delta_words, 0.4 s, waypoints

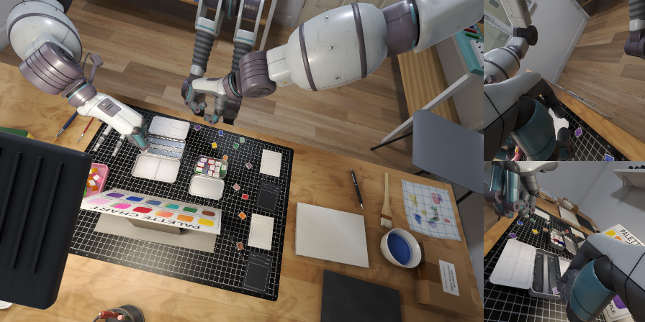R -187 609 357, 19 98 -9, 87 -21 -45, 0, tips 29 55 100, 26 58 153, 8 54 93. L -30 592 462, -23 94 -26, 80 4 -59, 9, tips 24 -37 133, 26 -79 135, 9 -54 93. Base. Camera 654, 15 87 47, 99 -17 0

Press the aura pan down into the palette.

R right 1 down 3 tipaway 0t500500500i500500500m500500501 L down 12 tipaway 0 close 1t500500500i500500500m500499500 B500500500
